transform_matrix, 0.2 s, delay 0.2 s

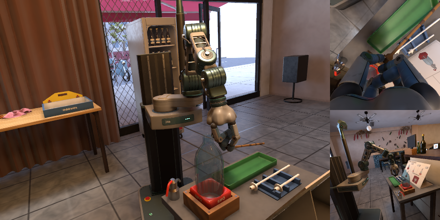R 566 120 159, 16 11 -98, 90 39 19, 9, tips 0 -15 158, -12 0 135, 0 13 157, 23 0 98. Camera 1227 -228 523, -95 18 -27, 21 97 -9
matrix: -0.398 0.904 0.156 0.566 0.917 0.385 0.106 0.120 0.035 0.185 -0.982 0.159; gripper: 0.009; thumb: 0.000 -0.015 0.158; index: -0.012 0.000 0.135; middle: 0.000 0.013 0.157; ring: 0.023 0.000 0.098

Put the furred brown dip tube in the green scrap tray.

matrix: -0.336 0.938 0.082 0.564 0.927 0.314 0.205 0.122 0.166 0.145 -0.975 0.083; gripper: 0.000; thumb: 0.000 -0.011 0.157; index: -0.014 0.000 0.134; middle: 0.000 0.006 0.154; ring: 0.024 0.000 0.098
